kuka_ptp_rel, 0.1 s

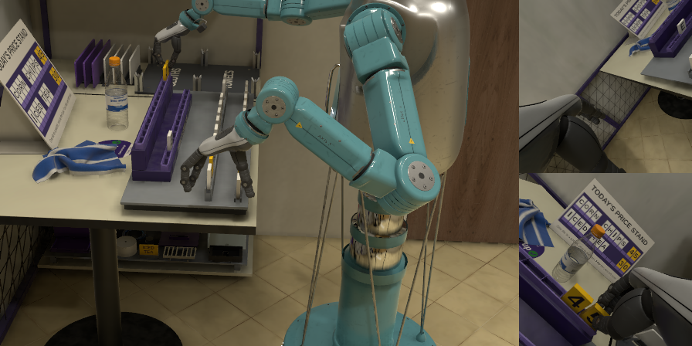R joints 71 32 -51 43 63 -50 -12, 699 -356 918, 5 -2 -100, 98 22 5, 3, tips 15 37 124, 24 55 126, 7 55 125. L joints -24 39 54 134 63 -87 -1, 304 464 974, 0 0 -100, -100 0 0, 96, tips 15 12 123, 21 -106 124, 4 -106 125. Torso joints 323. Base. Camera 1 1589 1599, 18 -87 -45, -97 -22 4

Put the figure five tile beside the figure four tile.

R: PTP_REL {A1 -0.09, A2 -0.09, A3 0.01, A4 -0.15, A5 0.00, A6 0.16, A7 -0.08}
R: GRIP(0.0)
R: SET_thumb({thumb_x 0.0, thumb_y -5.0, thumb_z 1.0})
R: SET_index({index_x 1.0, index_y 2.0, index_z 1.0})
R: SET_middle({middle_x 1.0, middle_y 2.0, middle_z 1.0})
